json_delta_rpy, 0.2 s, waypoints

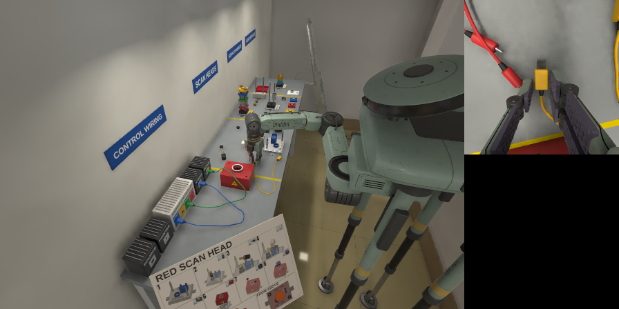R 617 -259 870, -3 -9 -100, -96 27 1, 23. Base. Camera 376 703 1672, 29 -74 -61, -95 -32 -5

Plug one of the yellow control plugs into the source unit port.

{"arm": {"position": {"x": 0.0, "y": -0.2, "z": 0.0}, "grip": 0.00}, "base": {"forward": 0.1, "left": 0.0, "turn_left": 0.0}}
